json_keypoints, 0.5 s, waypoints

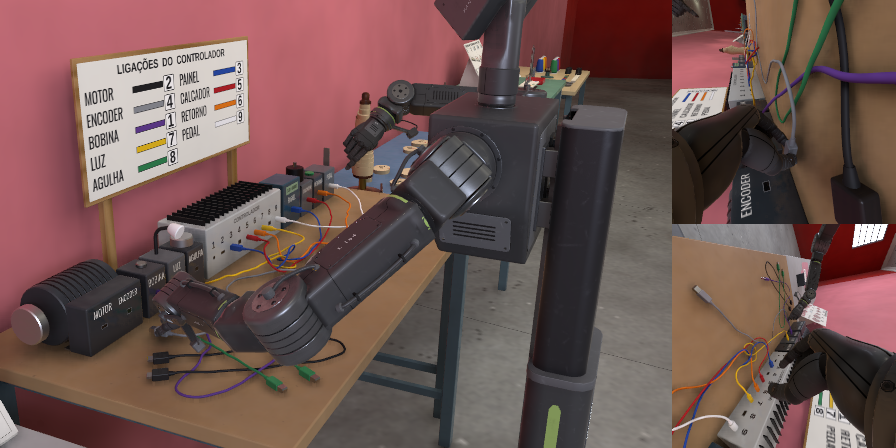R 450 -369 223, 58 5 -81, -9 100 0, 14, tips 12 21 104, 13 58 105, 6 36 62, -8 34 55, -18 33 50. L 596 203 16, 71 -2 -71, 0 100 -3, 4, tips 12 -28 104, 13 -51 105, 6 -38 53, -8 -36 47, -19 -35 43. Base. Camera -160 1190 652, 36 -87 -33, -92 -39 2
{"right": {"points": [381.1, -374.7, 321.1, 451.9, -385.4, 223.4, 448.9, -351.8, 223.3], "thumb": [12.5, 20.7, 104.4], "index": [12.7, 57.7, 105.4], "middle": [5.7, 36.3, 61.7], "ring": [-8.3, 33.6, 55.5], "little": [-18.1, 33.0, 50.0]}, "left": {"points": [510.9, 205.0, 100.9, 595.7, 214.4, 15.7, 595.7, 190.9, 16.4], "thumb": [11.9, -28.1, 104.4], "index": [13.5, -50.7, 105.3], "middle": [5.8, -37.8, 52.8], "ring": [-8.4, -36.4, 47.2], "little": [-18.7, -34.7, 42.6]}, "base": [0.0, 0.0, 0.000]}

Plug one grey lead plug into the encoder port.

{"right": {"points": [380.9, -374.6, 321.3, 451.8, -385.5, 223.5, 448.7, -351.5, 223.5], "thumb": [12.6, 20.7, 104.4], "index": [12.5, 56.9, 105.3], "middle": [5.7, 36.4, 61.9], "ring": [-8.3, 33.5, 55.5], "little": [-17.6, 33.2, 49.5]}, "left": {"points": [517.6, 205.0, 137.6, 602.5, 212.7, 52.5, 602.5, 192.7, 53.1], "thumb": [12.9, -40.1, 100.3], "index": [15.2, -38.4, 100.9], "middle": [5.7, -37.8, 52.4], "ring": [-8.6, -36.2, 46.7], "little": [-18.4, -34.7, 42.6]}, "base": [0.0, 0.1, 0.000]}
